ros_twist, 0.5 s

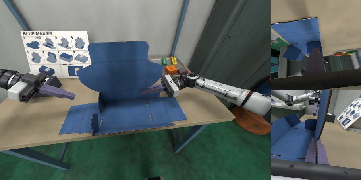R 505 -94 57, 0 98 -20, 100 0 -1, 3. L 481 238 93, 1 -82 -57, 100 1 0, 0. Base. Head -7 44. Camera 152 -10 415, 72 -9 -69, -13 -99 0

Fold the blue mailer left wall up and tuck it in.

right_twist: {linear: {x: 0.000, y: -0.008, z: 0.022}, angular: {x: 0.11, y: 0.00, z: 0.01}}
right_gripper: {position: 0.000}
left_twist: {linear: {x: -0.045, y: 0.156, z: -0.053}, angular: {x: 0.16, y: -0.01, z: 0.00}}
left_gripper: {position: 0.000}
cmd_vel: {linear: {x: 0.000, y: 0.000}, angular: {z: 0.000}}
head: {pan: 0.00, tilt: 0.00}
